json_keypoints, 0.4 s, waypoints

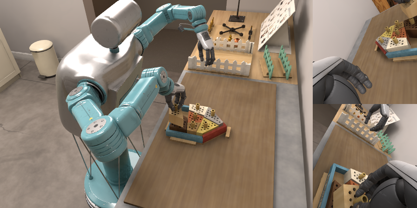R 395 -66 169, 1 0 -100, 45 89 0, 8, tips 15 35 124, 24 58 125, 6 57 125. L 440 282 180, 0 0 -100, -73 68 0, 32, tips 15 -23 124, 24 -70 125, 7 -70 125. Base. Camera 637 -829 845, -30 71 -63, 94 33 -7
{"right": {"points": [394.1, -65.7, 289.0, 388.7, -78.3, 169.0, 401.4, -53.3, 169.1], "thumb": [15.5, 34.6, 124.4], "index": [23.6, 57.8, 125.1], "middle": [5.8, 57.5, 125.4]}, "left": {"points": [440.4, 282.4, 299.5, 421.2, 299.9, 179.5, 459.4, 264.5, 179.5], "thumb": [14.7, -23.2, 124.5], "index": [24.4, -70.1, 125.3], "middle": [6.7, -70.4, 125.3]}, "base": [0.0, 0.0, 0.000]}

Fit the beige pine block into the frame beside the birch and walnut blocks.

{"right": {"points": [390.7, 26.7, 283.3, 386.7, 18.9, 163.2, 398.7, 34.9, 163.4], "thumb": [14.8, 42.4, 122.2], "index": [22.9, 55.1, 124.2], "middle": [5.6, 52.4, 123.3]}, "left": {"points": [440.3, 282.8, 299.5, 421.3, 300.1, 179.4, 459.4, 264.8, 179.6], "thumb": [14.8, -23.0, 124.5], "index": [24.3, -70.2, 125.3], "middle": [6.7, -70.5, 125.3]}, "base": [-0.1, 0.2, 0.000]}
